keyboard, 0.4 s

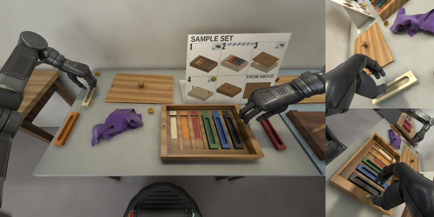R 315 356 223, 0 100 2, -100 0 -1, 34, tips 15 22 125, 24 71 125, 6 72 126, -10 39 64, -21 39 57. L -364 404 433, 0 100 0, -100 0 -6, 18, tips 15 -30 125, 24 -61 126, 6 -63 125, -10 -40 66, -21 -38 60. Base. Head 0 43. Camera 468, 0 80 60, 100 0 0

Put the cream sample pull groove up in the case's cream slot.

R> d98 ring 0 1 1 little 0 0 1 L> x7 thumb 0 -2 -1 index 0 2 -1 middle 0 2 -1 ring 1 0 -2 little 1 0 0
